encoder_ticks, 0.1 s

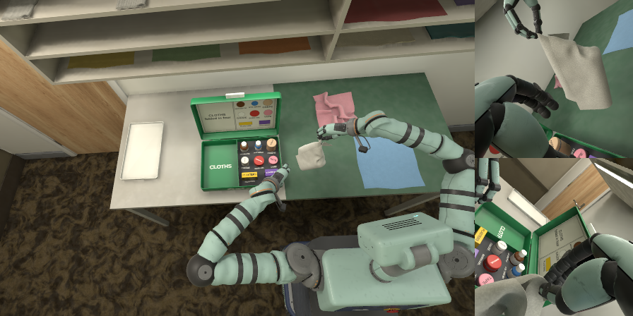R joints 111 45 -72 87 123 -53 9, 545 76 310, 8 24 -97, 31 91 26, 0, tips 14 38 102, 16 50 104, 5 46 104. L joints 85 118 -63 143 105 -37 31, 409 242 251, 20 -15 -97, -79 56 -25, 59, tips 12 -3 104, 18 -75 105, 3 -75 105. Torso joints 181. Base. Camera 94 363 1209, 40 5 -92, -3 -100 -7
3311,2561,1230,3038,3446,1444,2151,0,14,38,102,16,50,104,5,46,104,3010,3393,1334,3678,3241,1630,2396,59,12,-3,104,18,-75,105,3,-75,105,181,0,0,2048

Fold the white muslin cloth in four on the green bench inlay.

3261,2594,1236,3089,3429,1464,2121,0,16,58,91,17,37,98,4,38,100,3007,3367,1336,3662,3247,1612,2390,59,12,-4,104,18,-75,105,3,-75,105,181,0,0,2048
